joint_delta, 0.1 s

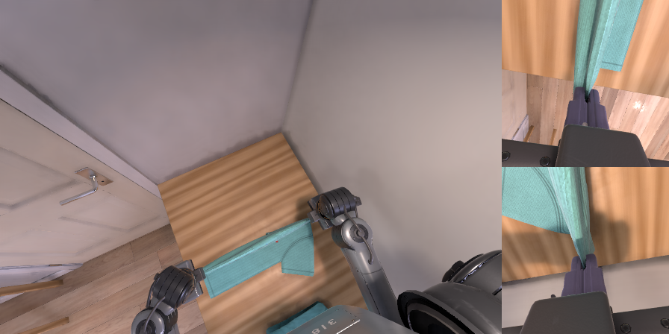R joints -35 -6 8 129 -3 -93 -96, 228 -273 183, 0 0 -100, 100 0 0, 4. L joints -31 -8 0 126 -56 -98 -39, 226 157 185, 0 -1 -100, -100 0 0, 4. Torso joints 652. Base. Camera 211 -24 959, 33 -16 -93, -43 -90 0

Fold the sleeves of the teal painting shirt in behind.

R482501496520515498489496 L482494500521499495495501
